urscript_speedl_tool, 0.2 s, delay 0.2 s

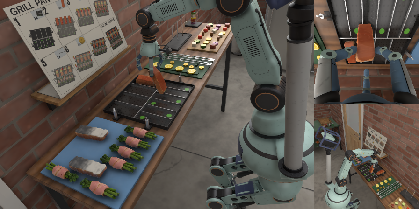R -79 547 949, -4 100 2, -84 -3 -55, 67, tips 0 -33 144, 23 17 150, -55 32 146. Base. Camera 692, -6 62 78, 100 10 0

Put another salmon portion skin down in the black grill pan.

speedl(in_tool([-0.027, 0.018, 0.025, -0.23, 0.12, -0.23]), a=5)
rq_move(160)
set_thumb([0.000, 0.000, 0.000])
set_index([0.000, 0.000, 0.000])
set_middle([0.000, 0.000, 0.000])
set_base([0.000, 0.000, 0.00])
